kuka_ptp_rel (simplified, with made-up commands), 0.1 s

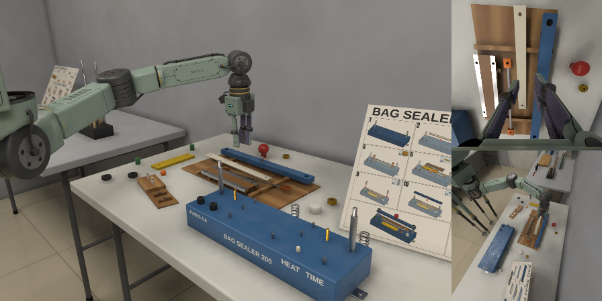R joints -32 99 87 63 -97 -97 57, 868 -4 103, 0 0 -100, 100 2 0, 28. Torso joints 604. Base. Camera 83 -788 462, 64 70 -33, 73 -68 -4

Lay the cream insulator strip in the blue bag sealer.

PTP_REL {A1 -0.34, A2 -0.74, A3 0.51, A4 1.39, A5 0.96, A6 0.52, A7 -0.88}
GRIP(39.2)
